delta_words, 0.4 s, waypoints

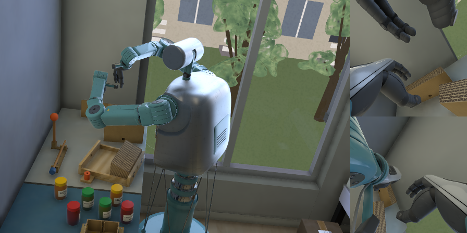R -179 890 1995, 6 100 1, -45 2 89, 53, tips 15 13 124, 21 81 125, 4 81 125. L -273 993 2018, -3 98 19, 17 19 -97, 56, tips 15 -11 124, 21 -82 125, 4 -83 125. Base. Camera 1941, 7 46 88, 99 -14 0

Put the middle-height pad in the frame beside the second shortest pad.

R right 0 open 1t500500500i500500500m500500500 L left 9 down 4 away 48 tipaway 3 cw 11 open 1t500499500i500501500m500501500 B500500500
